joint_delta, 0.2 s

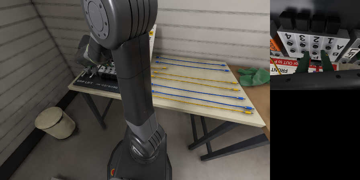R joints -59 21 96 -36 53 69, 439 330 101, 53 -4 -85, -14 98 -13, 26. Torso joints 287. Base. Head 13 48. Camera -93 19 506, 65 15 -74, 23 -97 0

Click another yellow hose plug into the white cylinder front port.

R533482496553538350500 B500500500
